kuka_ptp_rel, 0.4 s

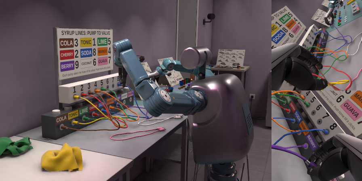R joints 130 65 -94 118 83 -53 26, 568 -207 157, 26 9 -96, 79 55 27, 10, tips 15 33 124, 24 57 125, 7 57 125. L joints 146 81 -81 95 129 -94 -21, 425 369 288, 9 -17 -98, -58 79 -19, 25, tips 15 -27 124, 24 -67 126, 6 -67 125. Torso joints 152. Base. Camera -284 1667 520, 44 -88 -18, -90 -44 0

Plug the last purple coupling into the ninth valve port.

R: PTP_REL {A1 0.04, A2 0.01, A3 0.01, A4 0.09, A5 -0.04, A6 -0.04, A7 0.09}
R: GRIP(0.0)
L: PTP_REL {A1 0.02, A2 0.08, A3 0.02, A4 0.03, A5 0.02, A6 -0.03, A7 -0.01}
L: GRIP(24.8)
SET_base({forward 43.0, left -25.7, turn_left 0.08})
